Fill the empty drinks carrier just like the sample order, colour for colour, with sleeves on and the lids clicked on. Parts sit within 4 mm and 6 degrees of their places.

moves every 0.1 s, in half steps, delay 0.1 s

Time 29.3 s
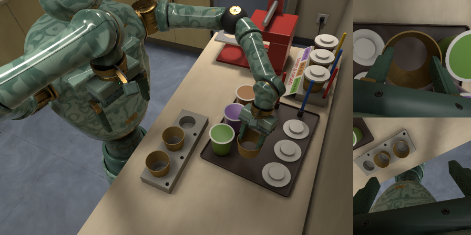C549 R457619353500600500434499425110e393582326 L540692382479595479430500571057e534625463

L452420541500526500500
L435444555502526501500
L425470565502524501500
L420488567501522502500
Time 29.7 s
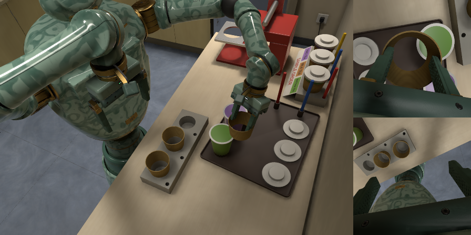C549 R457619353500600500434500425110e393582326 L529677392476596483444501583057e535618473

L417498571501520502500
L417504571501520502500e498494553
L417504571499520502500
L415506570499520502500
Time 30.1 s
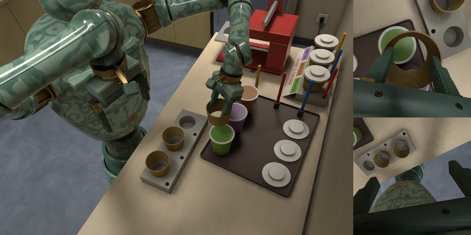C549 R457619353500600500434500425110e393582326 L514677404474596487456500590057e535617483

L417514569501522502500
L420526567501522502500
L428548561501524502500
L441568550500526500500
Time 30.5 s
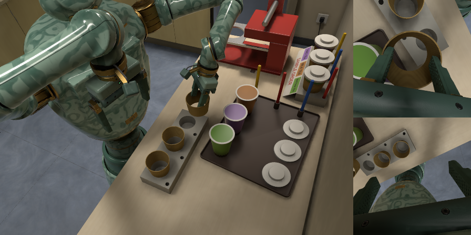C549 R457619353500600500434500425110e393582326 L496680419472596491470500595057e534619491

L460582535500524500500
L473586522499522502500
L487570511499516502500
L497546505500510500500e502514484
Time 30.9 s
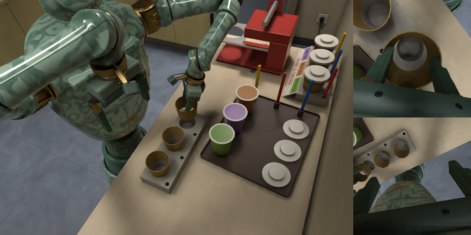C549 R457619353500600500434499425110e393582326 L486699427471596497489500599057e535629490

L499522502
L500506500
hold
hold
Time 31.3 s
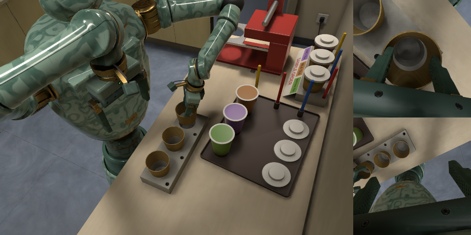C549 R457619353500600500434499425110e393582326 L486704427471596498492500600057e535629488

L498512499
L496526499501500498500
L496530499
L498524499
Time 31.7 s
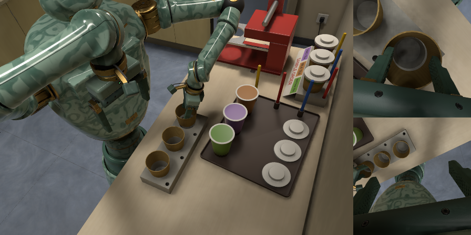C549 R457619353500600500434499425110e393582326 L486708427471596498492500600057e535631486

L500514500
hold
hold
L498500501500500500490
L498500501500500500490
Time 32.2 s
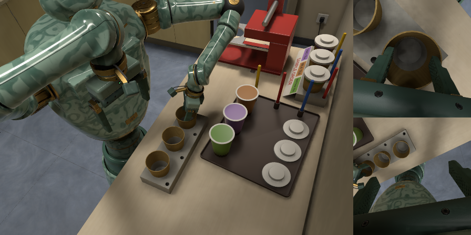C549 R457619353500600500434499425110e393582326 L486710427472596498492500600057e535632486

L499500502500500500490
L500498500500500500497
L500494500
L500478500499498502500
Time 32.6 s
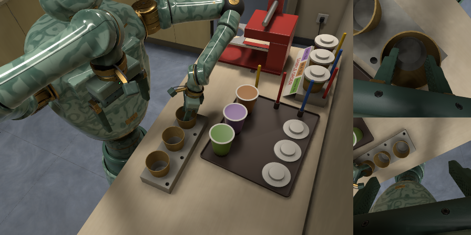C549 R457619353500600500434499425110e393582326 L486710427472596498492500600044e535632486

L504456499
L524434494501494504500
L546428492500490508540
L576450487499488510540
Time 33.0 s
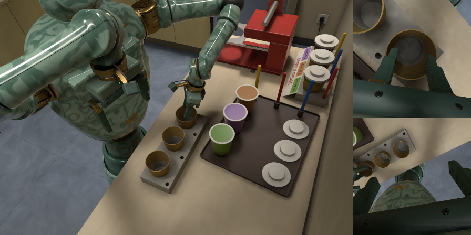C549 R457619353500600500434500425110e393582326 L488701426470595497490500599044e535628490

L598480483497490510537
L610496482497490510500
L610502482500490508500
L606504483500492506500
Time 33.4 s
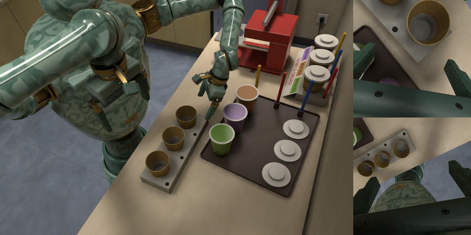C549 R457619353500600500434499425110e393582326 L510695423462592492481500598110e533626496

L602504484498492506500
L580504486499492504500
L555502490499494502500
L526500495500498500500
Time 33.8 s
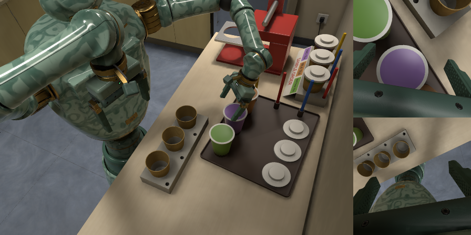C549 R457619353500600500434499425110e393582326 L530695420458590489475500597110e534627492

L506500500
hold
hold
hold
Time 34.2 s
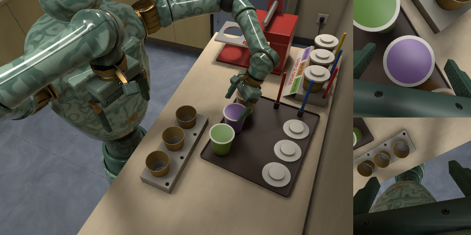C549 R457619353500600500434499425110e393582326 L532695420458590489475500597110e534627492

hold
L500514500
L502530501e502508492
L502540501e501508488
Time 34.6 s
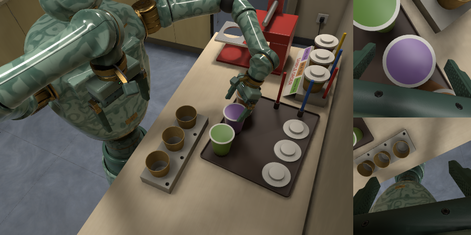C549 R457619353500600500434499425110e393582326 L532698420458590489475500597110e534628491

L500540500e501514490
L498530501
L499518502
L500506500
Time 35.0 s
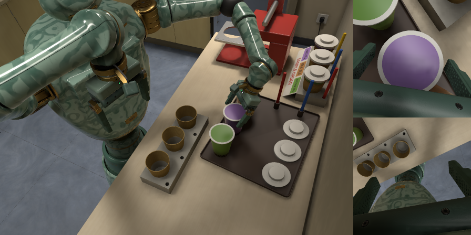C549 R457619353500600500434499425110e393582326 L532705420458590489475500597110e535630489

hold
hold
L499498502500500500477
hold
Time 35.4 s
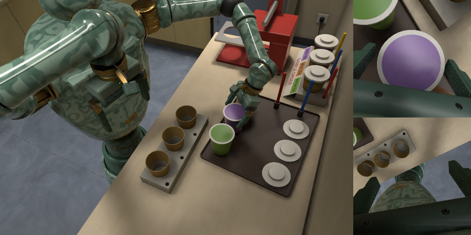C549 R457619353500600500434499425110e393582326 L532705419458590489475500597105e535630489

hold
hold
L500500500500500500494
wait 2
L500484500
L500468500
L494444500
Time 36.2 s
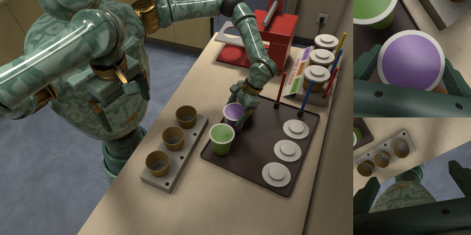C549 R457619353499600500434499425110e393582326 L532704420458590489475500597091e535629490

L487424503
L468414504
L448414507
L427430511
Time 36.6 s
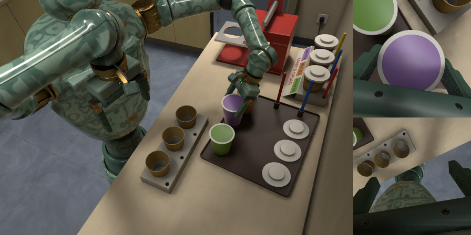C549 R457619353500600500434499425110e393582326 L527688420458590489475500597091e533623495

L411444513
L403456515
L401462515e494488521
L401466515e496488514
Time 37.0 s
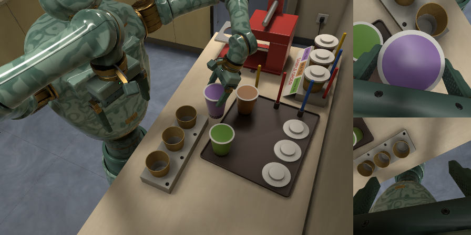C549 R457619353500600500434499425110e393582326 L508678423458590489475500597091e532620501

L403470515e498492506
L413482516e500496500
L430496512499500502500e502500494
L457512507e502502492
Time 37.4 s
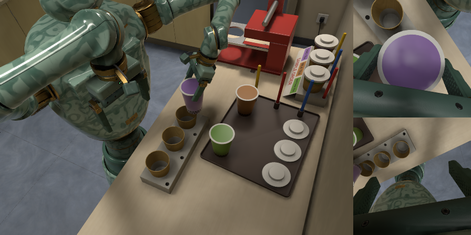C549 R457618353500600500434499425110e393582326 L489673426459590489475500597091e532619501

L481520501
L494514500
L498504501
hold
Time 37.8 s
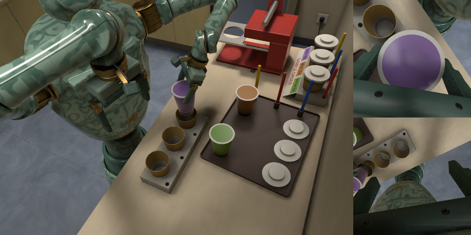C549 R457619353500600500434499425110e393582326 L485677426458590489475500597091e532620500

hold
L496514499501500498500
L494534500
L494554500501500498500
